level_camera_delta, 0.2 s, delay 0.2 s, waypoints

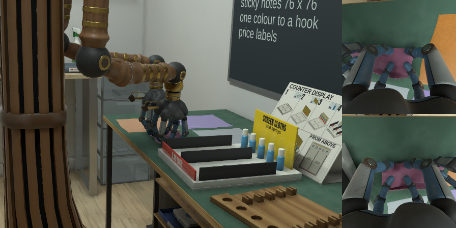R 10 526 1812, -6 98 17, 42 -13 90, 47, tips 0 -33 179, 33 0 179, 0 34 179, -34 0 179. L -37 526 1939, 6 99 -16, -91 12 41, 48, tips 0 34 179, 34 0 179, 0 -34 179, -34 0 179. Base. Camera 548, 1 23 97, 100 -4 0

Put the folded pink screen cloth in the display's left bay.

R498502499502500501503t500497501i500500501m500500501r500500501 L498502500498500500502t500502501i500500500m500500500r501500500 B500500500
